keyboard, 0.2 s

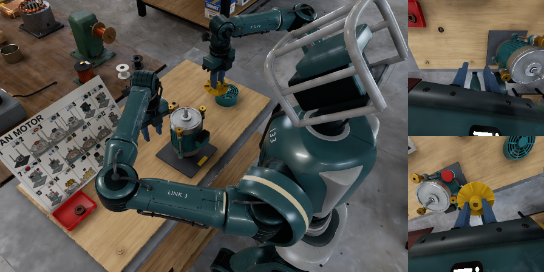R 64 680 834, -1 100 0, 69 0 72, 27. L -145 725 627, 0 100 0, 76 0 65, 35. Base. Camera 979, 2 76 65, 100 -3 0

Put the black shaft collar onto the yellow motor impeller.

R> a34 r8 s31 q2 x27 L> a34 f24 s19 q6
